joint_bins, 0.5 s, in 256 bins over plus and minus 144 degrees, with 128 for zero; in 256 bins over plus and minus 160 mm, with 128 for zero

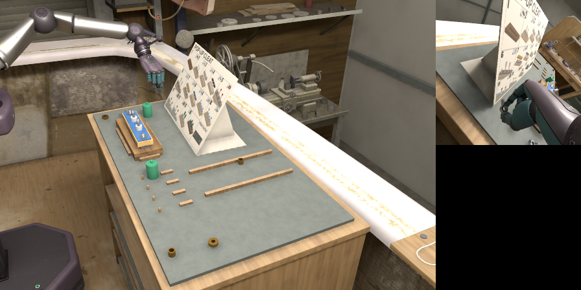R joints -33 68 -59 56 19 63 72, 716 -6 100, 0 0 -100, 29 -96 0, 5, tips 15 32 124, 16 60 126, 6 45 67, -10 41 60, -22 40 54. Torso joints 705. Base. Camera 275 -1570 792, 36 78 -52, 91 -42 0

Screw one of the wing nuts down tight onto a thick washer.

133 129 125 124 130 146 147 0 129 133 127 129 124 126 128 128 125 128 129 125 128 129 126 128 128 128 128
